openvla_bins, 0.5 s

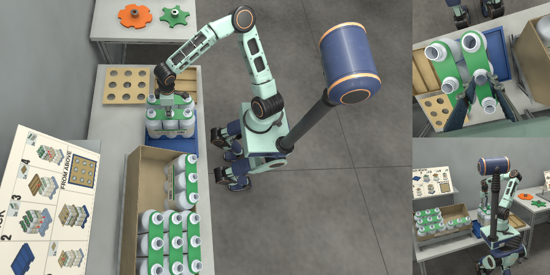R -182 -130 1201, -8 40 91, 6 91 -40, 31. Base. Camera 1941, 9 -41 -91

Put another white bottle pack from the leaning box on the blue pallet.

128 129 128 128 128 128 99 128 128 128
